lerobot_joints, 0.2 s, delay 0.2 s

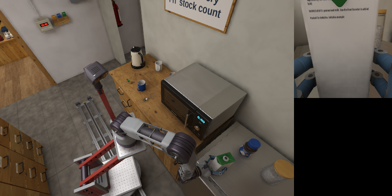R joints 54 64 113 131 88 -88, 762 -389 939, 100 -8 0, -8 -100 -1, 53, tips 18 -34 146, 18 35 147, -18 36 147, -18 -34 146. Torso joints 487. Base. Camera 296 -539 1978, 15 64 -75, 94 -33 -9
{"j1.pos": 53.8, "j2.pos": 64.4, "j3.pos": 112.9, "j4.pos": 130.6, "j5.pos": 88.2, "j6.pos": -87.5, "grip.pos": 42, "thumb_x.pos": 18.2, "thumb_y.pos": -34.0, "thumb_z.pos": 146.5, "index_x.pos": 18.4, "index_y.pos": 35.3, "index_z.pos": 146.5, "middle_x.pos": -18.4, "middle_y.pos": 35.6, "middle_z.pos": 146.5, "ring_x.pos": -18.4, "ring_y.pos": -33.8, "ring_z.pos": 146.5, "t1.pos": 486.9, "forward.pos": 0.0, "left.pos": 0.0, "turn_left.pos": 0.0}

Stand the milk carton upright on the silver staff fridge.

{"j1.pos": 53.8, "j2.pos": 64.4, "j3.pos": 113.0, "j4.pos": 130.6, "j5.pos": 88.2, "j6.pos": -87.6, "grip.pos": 44, "thumb_x.pos": 18.2, "thumb_y.pos": -35.0, "thumb_z.pos": 146.5, "index_x.pos": 18.4, "index_y.pos": 36.3, "index_z.pos": 146.5, "middle_x.pos": -18.4, "middle_y.pos": 36.6, "middle_z.pos": 146.5, "ring_x.pos": -18.4, "ring_y.pos": -34.9, "ring_z.pos": 146.5, "t1.pos": 487.0, "forward.pos": 0.0, "left.pos": 0.2, "turn_left.pos": 0.0}
